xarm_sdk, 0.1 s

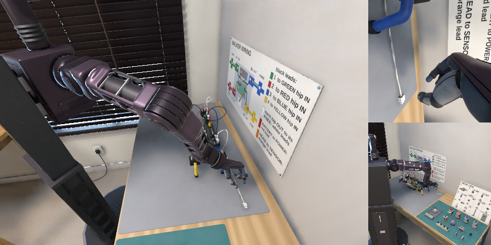R 241 -628 73, -29 -59 -75, 88 -48 5, 13, tips 13 21 104, 13 57 106, 5 37 62, -8 34 56, -18 33 50. Base. Camera -155 -695 646, 64 49 -60, 56 -83 -8
arm.set_servo_cartesian([240.6, -627.5, 73.2, 176.5, 40.9, 59.0])
arm.set_gripper_position(136)
arm.move_thumb(13.0, 21.5, 104.2)
arm.move_index(12.9, 57.3, 105.6)
arm.move_middle(5.5, 36.6, 62.2)
arm.move_ring(-8.3, 33.7, 55.7)
arm.move_little(-18.0, 32.9, 50.0)
base.move(0.0, 0.0, 0.0)

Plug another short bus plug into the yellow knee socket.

arm.set_servo_cartesian([229.2, -639.8, 52.7, 179.3, 40.2, 53.8])
arm.set_gripper_position(134)
arm.move_thumb(13.2, 22.2, 104.3)
arm.move_index(12.7, 57.1, 104.9)
arm.move_middle(4.7, 36.7, 62.0)
arm.move_little(-17.8, 32.9, 50.1)
